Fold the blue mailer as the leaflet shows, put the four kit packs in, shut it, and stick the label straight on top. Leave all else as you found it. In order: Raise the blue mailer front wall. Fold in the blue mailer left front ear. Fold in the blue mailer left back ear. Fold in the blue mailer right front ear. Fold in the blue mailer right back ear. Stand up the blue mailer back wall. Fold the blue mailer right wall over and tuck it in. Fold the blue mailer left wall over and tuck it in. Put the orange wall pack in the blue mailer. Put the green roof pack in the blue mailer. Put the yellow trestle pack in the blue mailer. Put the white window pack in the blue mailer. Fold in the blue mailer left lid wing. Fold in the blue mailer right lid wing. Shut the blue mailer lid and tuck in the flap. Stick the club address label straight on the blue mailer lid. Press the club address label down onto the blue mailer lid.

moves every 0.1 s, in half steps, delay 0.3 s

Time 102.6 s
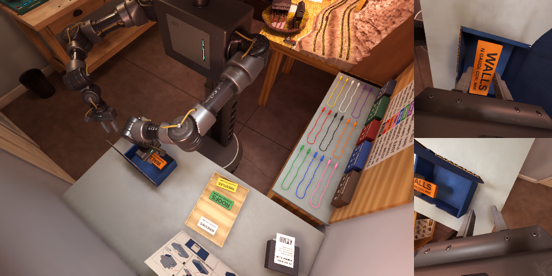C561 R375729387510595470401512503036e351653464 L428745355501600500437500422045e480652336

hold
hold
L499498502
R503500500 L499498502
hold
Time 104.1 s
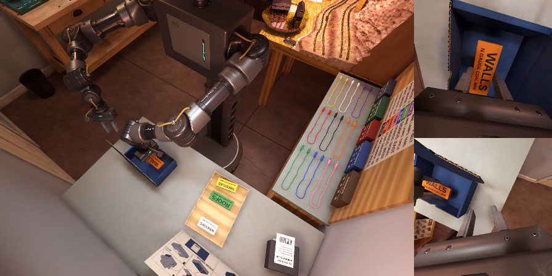C561 R375729387509595471401511504036e351653463 L422757359501600500437501423045e474659344

L499522502
L499512502500500500511
hold
hold
hold
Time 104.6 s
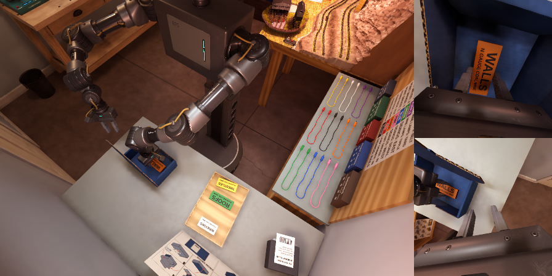C561 R376729387509595471401511504036e351653463 L422768359500600500437500423045e473667350

L500496500
L500476500
L503450500
L505416497500498500500e512444458
L516396490500496500500e519432448
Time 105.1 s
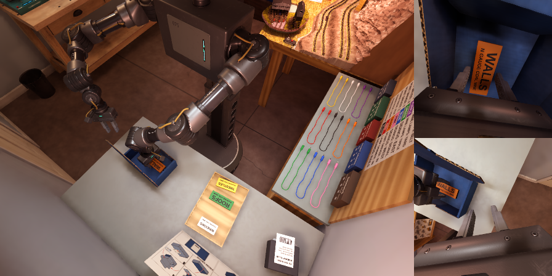C561 R376729387509595471401511504036e351653463 L422768359500600500437500423056e473667350

L542404470500494500500
L570432449500494500500e567446423
L591464431e581452422
L601488426501496498500
L603498423501494498500
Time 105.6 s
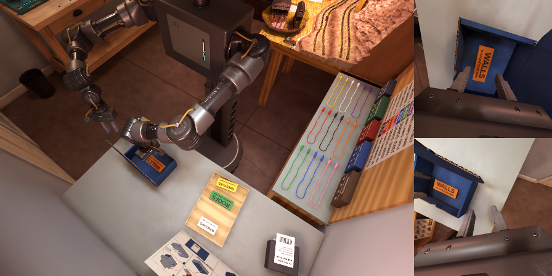C561 R375729387510595471401511504036e351653463 L427746355500600499439499421056e478655339

L601500426501494498500
L602500427501494498500
L603504433500494500500e606486459
L607508437500494500500
L612510441500496500500
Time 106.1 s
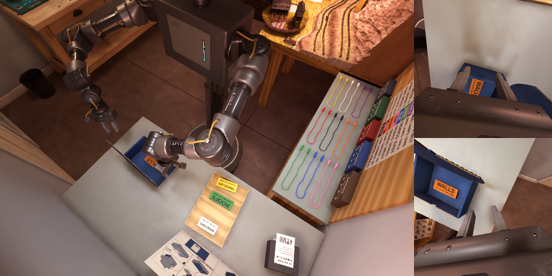C561 R376729386509595471401511504036e351653463 L453743336500600500443500418056e502648321

L614512448500496500500
L614514450500494500500
L616516452501494498500
L614516453500494500500
L614514453500496500500
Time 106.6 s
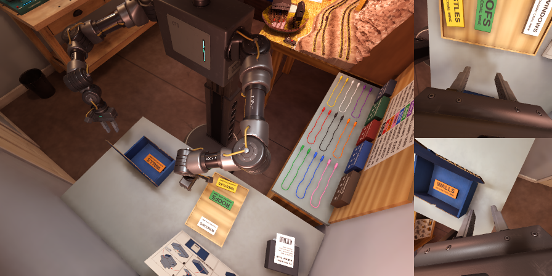C561 R376729386509595471401511504036e351653463 L481746321499600500446500416056e531646313

L606514457500496500500
L569508472
L526502491500498500500
hold
hold
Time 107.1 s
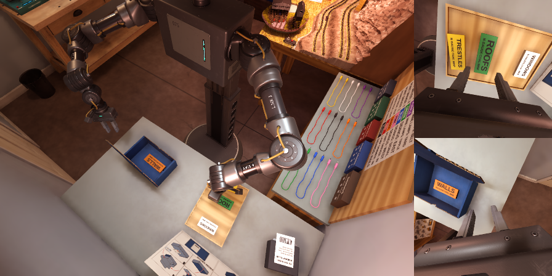C561 R376729387509595471401511504036e351653463 L510750309500600500450500413056e558646315

L497500500
hold
L503514497
L503536497
L501552496
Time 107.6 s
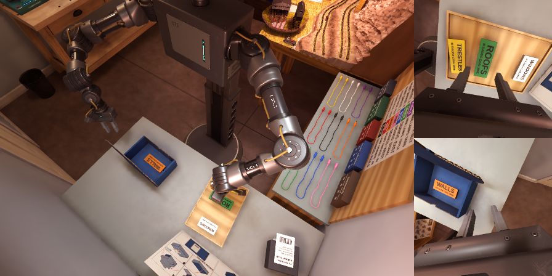C561 R375729387510595471401511504036e351653463 L510750309500600500450500413056e561646315

L500556494
L498552496
L501544498
L503534500
L500528500
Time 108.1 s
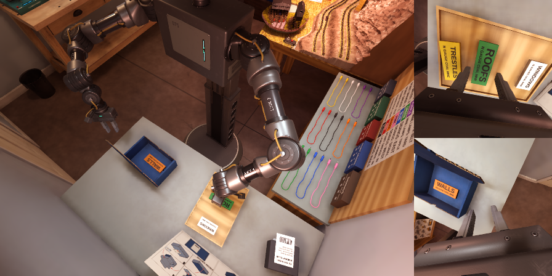C561 R376729386509595471401511504036e351653463 L511760308500600501450500413056e559651316

L500518500498500499483
hold
hold
hold
hold
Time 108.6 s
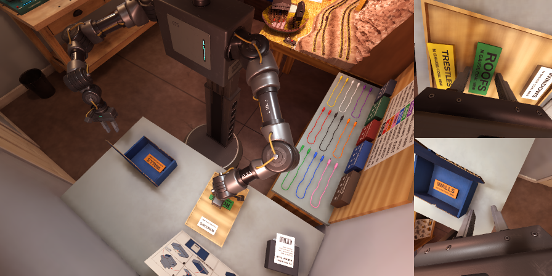C561 R376729387509595471401511504036e351653463 L511768307500600500450500413049e556657317

L502500501500500500493
L499488502500500500504
L499468502
L488442508e509462492
L468418522500504500500e495452488
L439416540500508500500e468456485
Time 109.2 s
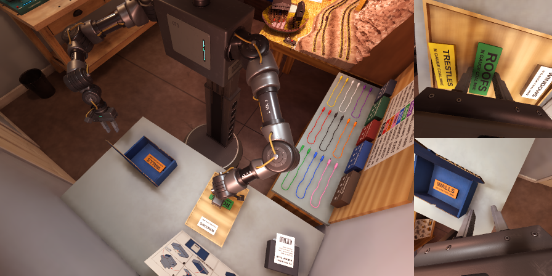C561 R376729386509595471401511504036e351653463 L511766308500600500450500413045e556657316

L416436552501508498500
L399456559501508498500
L392470560501508498500
L394476559500508500500
L395478560500508500500
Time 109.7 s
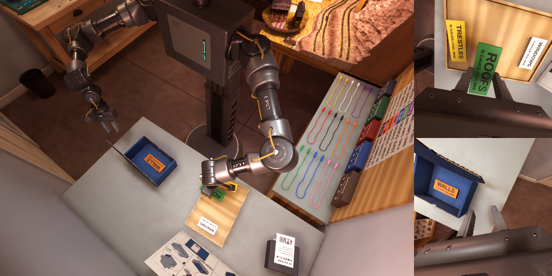C561 R376729387509595471401511504036e351653463 L498749316500600500447500415045e551647314

L394482562502508501500e388498514
L391488562502508501500
L392494560500508500500
L392500560500508500500
L392506560500506500500
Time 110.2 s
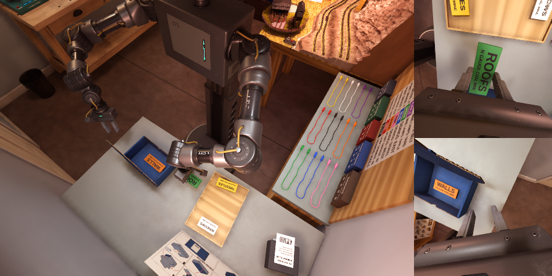C561 R376729386509595471401511504036e351653463 L470743331500600500441500419045e525648314

L392508560
L392506560499502502500e394506562
L394506559e399504569
L416504549
L458502524
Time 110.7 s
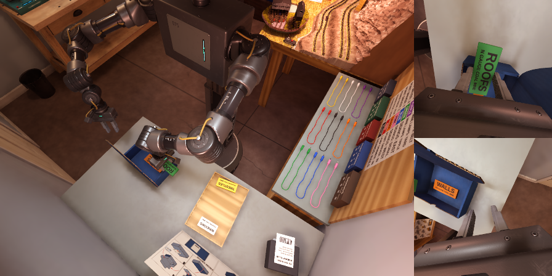C561 R376729386509595471401511504036e351653463 L442744347501600500437501422045e496650325

L490500505
hold
hold
hold
hold
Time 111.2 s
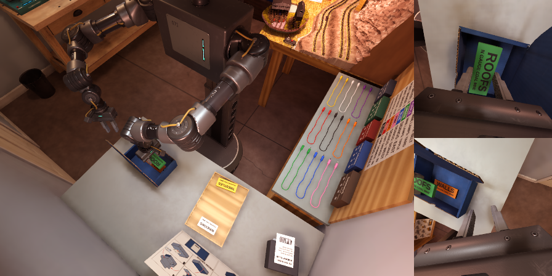C561 R375729387510595471401511504036e351653463 L428745355500600500436500423045e480651336

L500500500
hold
hold
hold
hold
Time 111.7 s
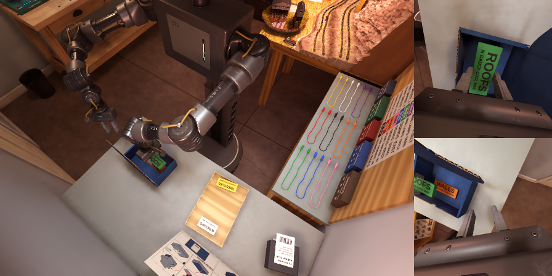C561 R375729387510595471401511504036e351653463 L428745354500600500436500423045e480651336

L478524516
L462554528
L467578527
L481584513
L495566503
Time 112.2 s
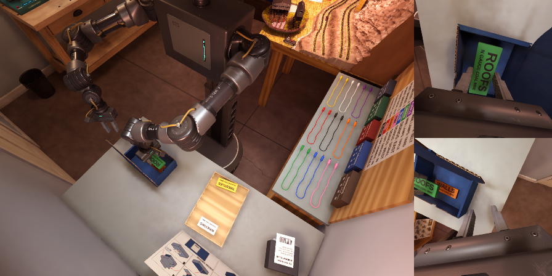C561 R376729386509595471401511504036e351653463 L426748356500600500436500423045e479652337

L501542498
L501522498
L500512500500500500511
L500506503
hold
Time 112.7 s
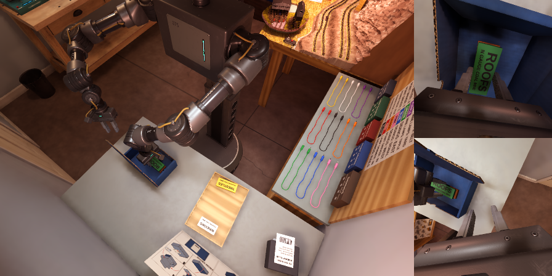C561 R376729386509595471401511504036e351653463 L422764358500600500436500423045e474664348

hold
L501496498
L501474498
L501448498500498500500
L510418495500496500500e511444459
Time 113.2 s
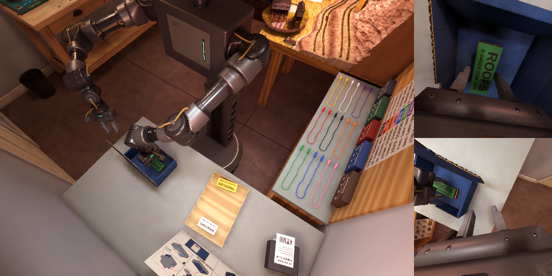C561 R376729387509595471401511504036e351653463 L422766359500600500436500423056e473665349

L523400486500492500500
L553418463500490500500
L581448440501490498500
L598480426501490498500
L601494423501490498500
